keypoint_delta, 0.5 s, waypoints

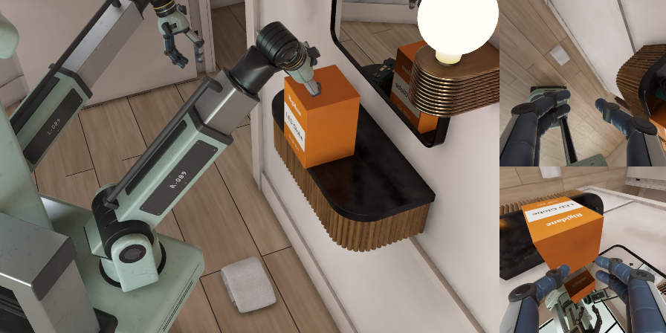R 107 829 1111, 33 74 59, -29 -51 81, 36, tips 0 -27 146, 12 26 147, -12 26 146. L -203 1010 1441, 33 93 -16, 88 -36 -30, 36, tips 0 27 146, 12 -26 147, -12 -26 147. Camera 2146, -3 71 71, 100 4 0

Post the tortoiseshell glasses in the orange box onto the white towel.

R530514453457513504527497489t500500500i500500500m500500500 L595490422553448484567478470t500500500i500500500m500500500
